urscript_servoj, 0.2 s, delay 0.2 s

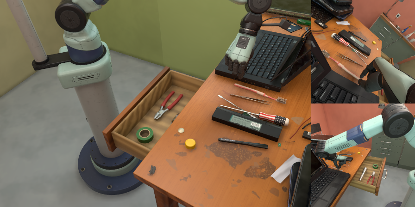R joints 13 59 -23 58 -13 77 113, 558 -355 809, 3 3 -100, -72 -69 -4, 0, tips 15 37 124, 16 55 125, 6 44 74, -10 40 66, -21 39 59. Camera 173 -1063 1447, 7 71 -70, 98 -20 -10
servoj([0.2320, 1.0326, -0.4015, 1.0198, -0.2295, 1.3412, 1.9740])
rq_move(255)
set_thumb([0.015, 0.037, 0.124])
set_index([0.016, 0.055, 0.125])
set_middle([0.006, 0.044, 0.074])
set_ring([-0.010, 0.040, 0.066])
set_little([-0.021, 0.039, 0.059])

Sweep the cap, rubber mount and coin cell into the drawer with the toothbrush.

servoj([0.2442, 1.0531, -0.3975, 0.9899, -0.2140, 1.3603, 1.9861])
rq_move(254)
set_index([0.016, 0.057, 0.126])
set_middle([0.006, 0.044, 0.075])
set_ring([-0.010, 0.041, 0.066])
set_little([-0.021, 0.040, 0.059])
